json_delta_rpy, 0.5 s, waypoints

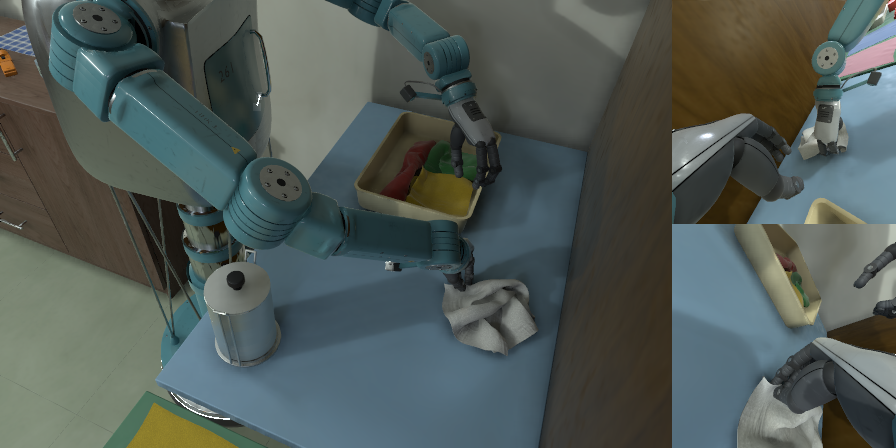R 586 -114 818, 30 -4 -95, 13 99 0, 0, tips 14 43 122, 23 52 124, 5 53 124. L 562 18 973, 9 -20 -97, -71 67 -21, 36, tips 15 -21 124, 21 -72 126, 4 -73 126. Base. Camera 519 -775 1582, -19 69 -70, 97 26 0

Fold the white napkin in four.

{"right": {"position": {"x": -0.7, "y": -1.2, "z": 14.4}, "thumb": {"thumb_x": 5.1, "thumb_y": 22.3, "thumb_z": -9.8}, "index": {"index_x": -4.2, "index_y": -16.7, "index_z": -7.7}, "middle": {"middle_x": 0.5, "middle_y": -7.3, "middle_z": -3.7}}, "left": {"position": {"x": -1.7, "y": 4.6, "z": 3.1}, "rotation": {"roll": -1.0, "pitch": 1.8, "yaw": 0.5}, "thumb": {"thumb_x": 0.0, "thumb_y": -0.5, "thumb_z": 0.0}, "index": {"index_x": -0.1, "index_y": 0.8, "index_z": 0.0}, "middle": {"middle_x": 0.1, "middle_y": 0.8, "middle_z": -0.1}}}
